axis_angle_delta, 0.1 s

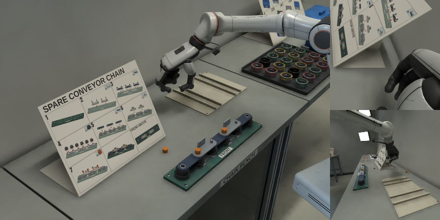R 652 376 106, -2 0 -100, 37 93 0, 17, tips 24 39 155, 25 93 156, 9 61 105, -14 57 94, -30 56 85. Base. Camera -556 1233 968, 70 -47 -54, -54 -84 3

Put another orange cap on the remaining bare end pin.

position: 4.3 1.0 -0.7; rotation: -0.09 -0.49 0.87 8.5; gripper: 1.7; thumb: 0.0 0.0 0.0; index: 0.0 0.0 0.0; middle: 0.0 0.0 0.0; ring: 0.0 0.0 0.0; little: 0.0 0.0 0.0
base: 0.0 0.0 0.0
